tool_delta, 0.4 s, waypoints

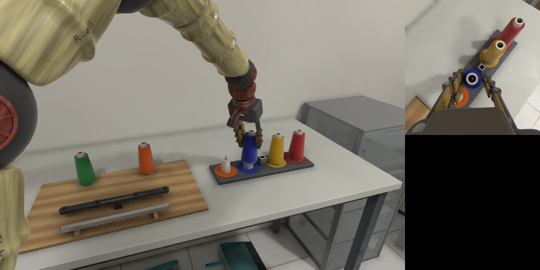R 155 387 753, 21 91 35, 84 1 -54, 47. Camera 506, -1 43 90, 100 2 0

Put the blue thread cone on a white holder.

R489500523500500499492
